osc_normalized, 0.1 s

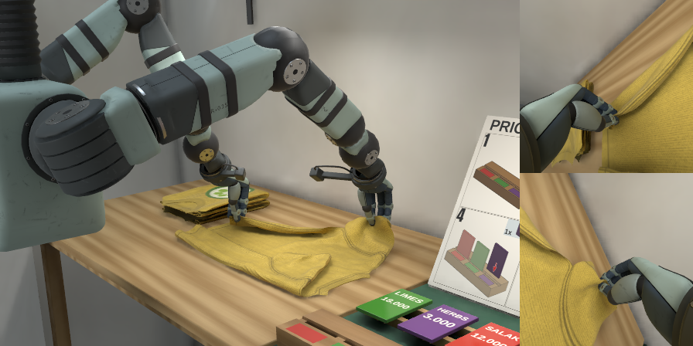R 663 -68 45, 5 3 -100, 85 52 6, 0, tips 14 42 100, 18 50 105, 4 48 105, -11 43 102. L 508 177 36, 4 2 -100, -87 -48 -4, 0, tips 12 -31 105, 18 -41 105, 3 -39 106, -11 -38 102. Base. Camera -193 -1066 465, 51 83 -23, 85 -53 -5

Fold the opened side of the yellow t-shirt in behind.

[-0.017, -0.004, 0.025, -0.003, -0.017, -0.018, 1.00, 0.000, 0.000, 0.000, 0.000, 0.000, 0.000, 0.000, 0.000, 0.000, 0.000, 0.000, 0.000, 0.015, 0.007, 0.017, 0.003, 0.003, -0.027, 1.00, 0.000, 0.000, 0.000, 0.000, 0.000, 0.000, 0.000, 0.000, 0.000, 0.000, 0.000, 0.000, 0.000, 0.000, 0.000]
